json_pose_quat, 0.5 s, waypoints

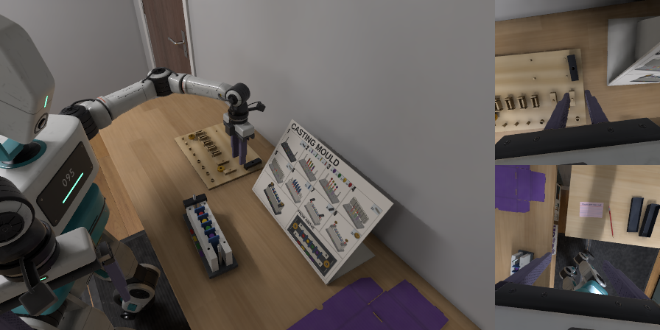R 320 -300 314, 0 0 -100, -82 -57 0, 128. L 519 372 85, -1 -1 -100, 60 -80 1, 38. Base. Camera 599 -490 822, -4 74 -67, 100 6 0
{"right": {"position": [0.320, -0.300, 0.314], "rotation": [0.001, 0.887, -0.462, 0.000], "gripper": 0.128}, "left": {"position": [0.519, 0.372, 0.085], "rotation": [0.005, 0.948, 0.319, -0.004], "gripper": 0.038}, "base": [0.000, 0.000, 0.000]}

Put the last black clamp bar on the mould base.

{"right": {"position": [0.320, -0.300, 0.313], "rotation": [0.002, 0.887, -0.462, 0.000]}, "left": {"position": [0.570, 0.415, 0.054], "rotation": [0.002, 0.948, 0.319, 0.002], "gripper": 0.035}}
